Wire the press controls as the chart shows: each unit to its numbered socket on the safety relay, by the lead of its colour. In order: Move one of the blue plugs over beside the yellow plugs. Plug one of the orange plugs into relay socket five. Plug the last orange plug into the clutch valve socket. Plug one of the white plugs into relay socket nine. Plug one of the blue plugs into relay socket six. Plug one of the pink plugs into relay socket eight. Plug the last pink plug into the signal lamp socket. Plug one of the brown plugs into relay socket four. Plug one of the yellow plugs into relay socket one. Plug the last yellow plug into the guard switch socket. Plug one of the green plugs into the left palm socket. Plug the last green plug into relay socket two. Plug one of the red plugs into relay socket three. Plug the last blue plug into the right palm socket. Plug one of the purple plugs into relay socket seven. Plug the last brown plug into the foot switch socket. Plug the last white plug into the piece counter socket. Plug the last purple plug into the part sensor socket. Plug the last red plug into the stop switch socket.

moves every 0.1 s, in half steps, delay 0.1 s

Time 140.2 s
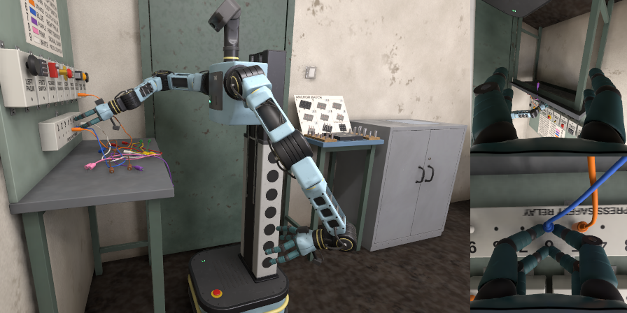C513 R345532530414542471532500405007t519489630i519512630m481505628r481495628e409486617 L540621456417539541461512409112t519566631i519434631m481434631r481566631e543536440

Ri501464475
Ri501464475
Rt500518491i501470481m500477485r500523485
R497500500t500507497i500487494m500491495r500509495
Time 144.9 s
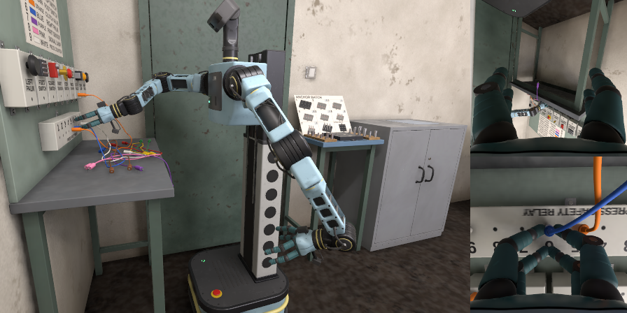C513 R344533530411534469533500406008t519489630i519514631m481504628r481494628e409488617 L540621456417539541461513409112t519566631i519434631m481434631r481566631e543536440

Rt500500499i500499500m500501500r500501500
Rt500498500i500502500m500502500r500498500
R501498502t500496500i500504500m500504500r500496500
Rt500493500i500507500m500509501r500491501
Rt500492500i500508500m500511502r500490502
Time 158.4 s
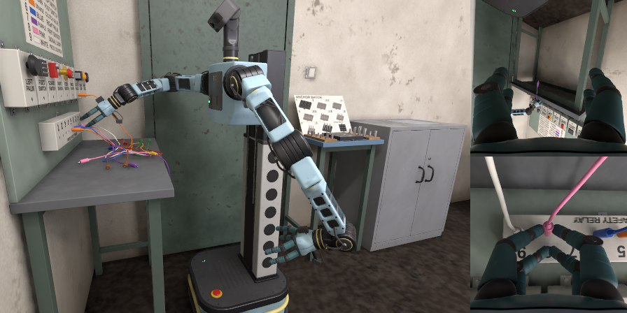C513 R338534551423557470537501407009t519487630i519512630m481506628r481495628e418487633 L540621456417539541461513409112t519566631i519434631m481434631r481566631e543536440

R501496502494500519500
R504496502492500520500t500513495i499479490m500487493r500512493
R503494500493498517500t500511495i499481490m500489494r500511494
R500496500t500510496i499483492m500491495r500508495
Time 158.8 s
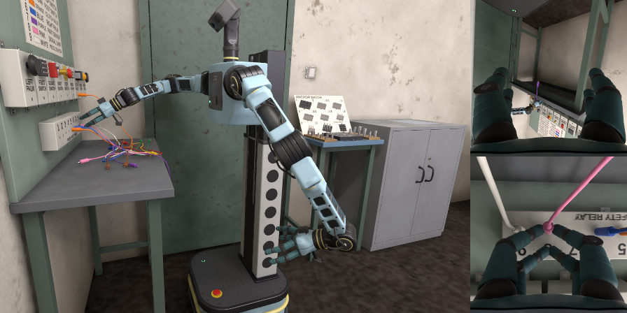C513 R338533552418548468537501407008t519487630i519512630m481506628r481495627e419490634 L540621456417539541461513409112t519566631i519434631m481434631r481566631e543536440

R497496500499500506500t500511496i499481491m500489495r500510495
R492498499t500514494i499477488m500485492r500514492
R488498496t500516492i499474485m500482489r500517489
R488498496t500519491i499471483m500479487r500520487
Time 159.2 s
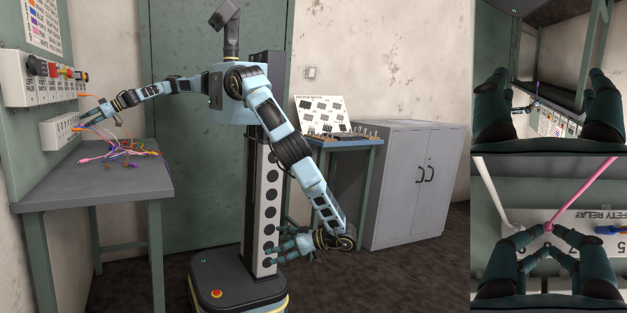C513 R338533551417545467537502407008t519487630i519512630m481506628r481495627e419491635 L540621456417539541461512409112t519566631i519434631m481434631r481566631e543536440

R489498498t499521489i499468479m500476483r500523484
Rt499522488i499465476m500473481r500526482
Ri499465476
Ri499465476
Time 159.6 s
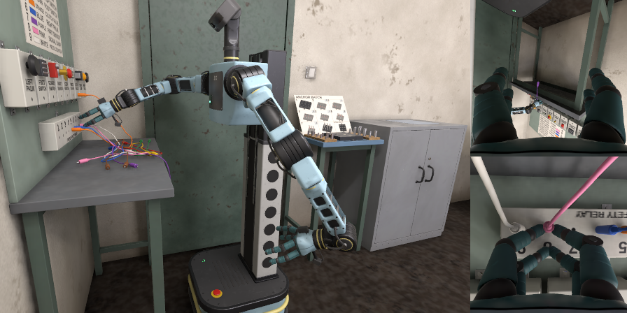C513 R337532551417545467537502407007t519488629i519511629m481505627r481496627e419490634 L540621456417539541461512409112t519566631i519434631m481434631r481566631e543536440

Ri499465476
hold
R493500500498500501500t500517492i499472484m500479487r500520487
R496500501t500506498i500490496m500493497r500507497
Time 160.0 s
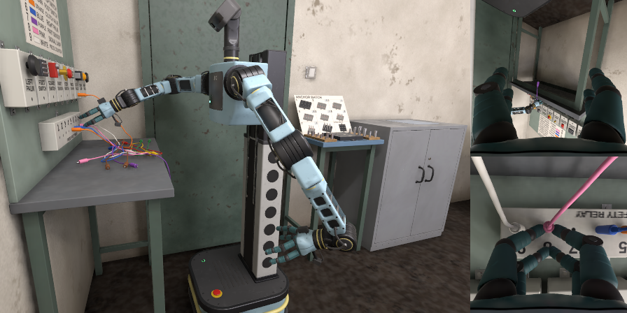C513 R337532551417545467537502407007t519488629i519511629m481505627r481496627e419490634 L540621456417539541461512409112t519566631i519434631m481434631r481566631e543536440

R498500501497500500500t500499500i500501500m500501500r500499500
R498500501t500497500i500503500m500503500r500497500
R498502501498500501500
R504506502497504507500e499500498
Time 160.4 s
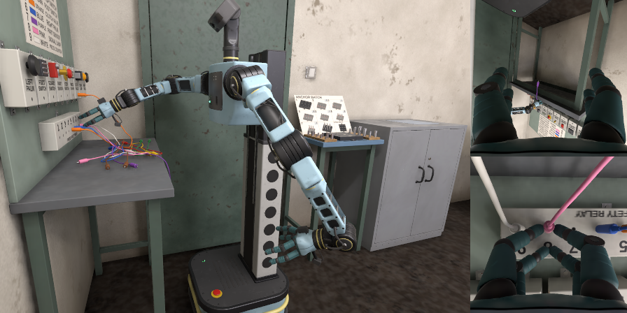C513 R337532551417545467537500407013t519486629i519515630m481508628r481493627e419490635 L540621456417539541461513409112t519566631i519434631m481434631r481566631e543536440

R508510504497510510500
Rt500501500
hold
R504500502498502501500
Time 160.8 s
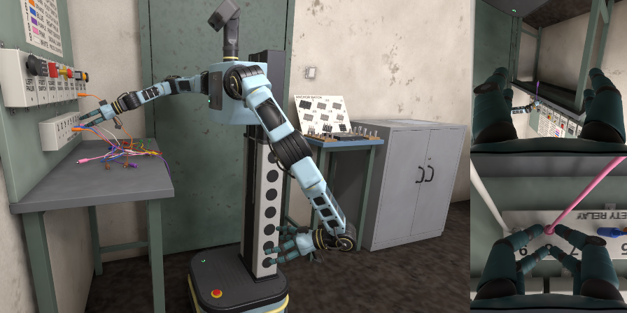C513 R338534552414541470533501406014t519485629i519516630m481509628r481492627e419491634 L540621456417539541461513409112t519566631i519434631m481434631r481566631e543536440

hold
hold
R503498500499500506500t499501502i500502501m500502504r500497504
R503498500497500510500i500503501m500502503
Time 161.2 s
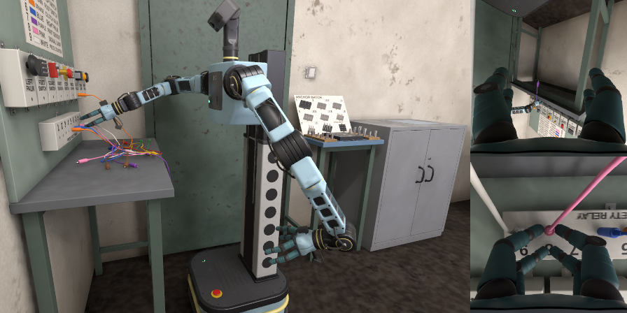C513 R338534552414540470533500406014t519486629i519516630m481509628r481492627e419491634 L540621456417539541461513409112t519566631i519434631m481434631r481566631e543536440

R503498500497500510500t499502501
Rt500504499i500494499m500496499r500503500
Rt500513493i500478491m500481490r500518490
Rt500521488i500466481m500469480r500530480
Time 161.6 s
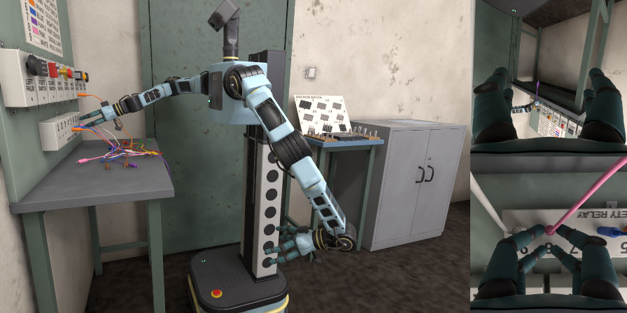C513 R338534552412536469533500406012t518488631i519516631m481509630r481491630e419492634 L540621456417539541461513409112t519566631i519434631m481434631r481566631e544536440

R501496502498500501500t500519489i500471483m500475483r500525483
Ri500470483m500476484
R498494501500500503500t500519490i500469482m500474483r500526483
R492496499500500503500t500520489i500467480m500473481r500527481
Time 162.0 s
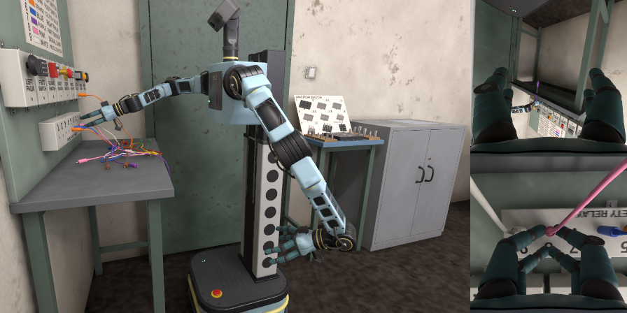C513 R338533552412535469533500406008t519490629i519514630m481505628r481495628e419493634 L540621456417539541461513409112t519566631i519434631m481434631r481566631e544536440

R486496498t500521489i500466479m500472480r500528480
R480496497t500522488i500464477m500471478r500530478
R479498495
R478498496500500503500
